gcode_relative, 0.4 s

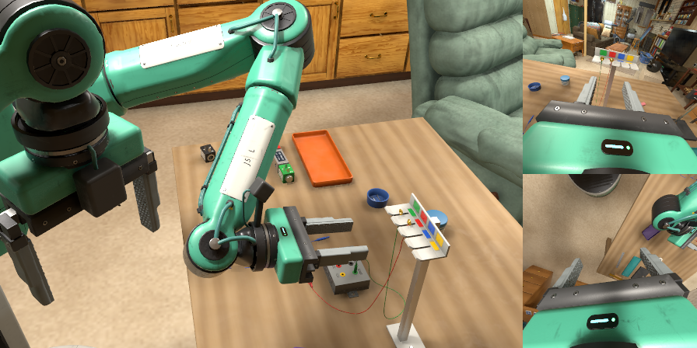R 497 63 452, 0 0 -100, 0 100 0, 110. L 585 398 270, 60 79 -12, 80 -60 1, 49. Camera 832 -90 797, -52 60 -61, 76 65 -1

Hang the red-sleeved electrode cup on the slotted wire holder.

M2
